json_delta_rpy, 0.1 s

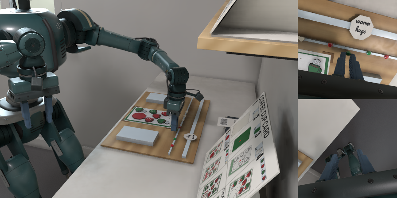R 350 -241 219, -1 0 -100, -34 -94 1, 45. L 526 233 42, 0 0 -100, 25 -97 0, 11. Base. Camera 952 -687 588, -47 79 -39, 85 52 3

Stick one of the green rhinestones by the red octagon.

{"left": {"position": {"x": -19.0, "y": 4.4, "z": 2.3}, "grip": 0.07}}
